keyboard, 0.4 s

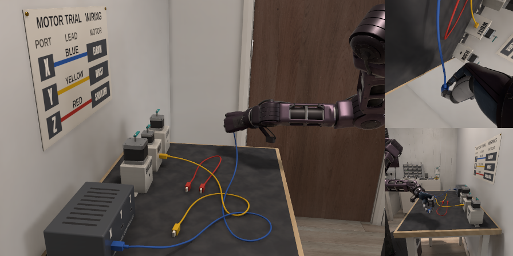R 137 408 1152, -1 34 94, -97 22 -9, 0, tips 12 30 104, 13 48 105, 6 37 53, -8 35 49, -17 32 45. Base. Camera 497, 0 34 94, 100 -1 0

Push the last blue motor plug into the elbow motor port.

> a29 r1 s3 i9 q11 l8
